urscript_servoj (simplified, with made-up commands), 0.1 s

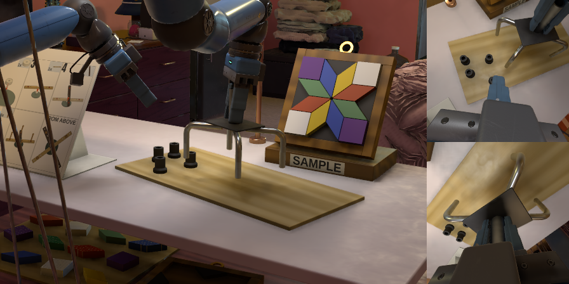R joints -7 28 69 7 -102 54, 578 -130 150, -10 10 -99, -72 -69 0, 25. L joints -12 -1 104 21 -71 -34, 522 45 173, 44 -44 -78, -71 -71 0, 0. Torso joints 802. Base. Camera -684 -809 478, 84 48 -26, 50 -86 2
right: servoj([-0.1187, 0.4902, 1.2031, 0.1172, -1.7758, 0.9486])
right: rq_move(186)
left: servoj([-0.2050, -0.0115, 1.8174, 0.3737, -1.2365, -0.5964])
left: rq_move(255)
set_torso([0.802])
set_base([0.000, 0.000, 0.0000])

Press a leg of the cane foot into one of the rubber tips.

right: servoj([-0.1196, 0.4907, 1.2043, 0.1174, -1.7767, 0.9497])
right: rq_move(254)
left: servoj([-0.2045, -0.0123, 1.8183, 0.3742, -1.2364, -0.5969])
left: rq_move(254)
set_base([0.000, 0.000, -0.0002])
